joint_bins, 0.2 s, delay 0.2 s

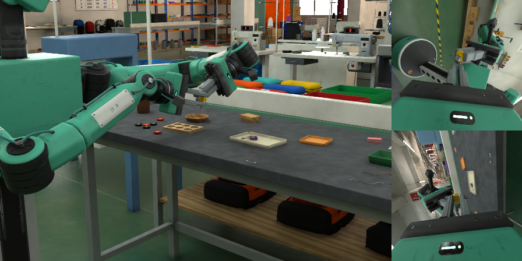R joints 77 -2 -73 100 52 -39 117, 469 333 202, 16 95 -27, -4 -26 -96, 16. L joints 71 84 -57 105 -29 88 18, 440 362 203, -15 -85 -50, -10 -49 87, 7. Torso joints 481. Camera 1403 -721 458, -65 72 -24, 74 67 -1

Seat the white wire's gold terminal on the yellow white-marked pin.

128 128 128 128 128 128 128 1 130 124 134 113 112 148 81 45 128
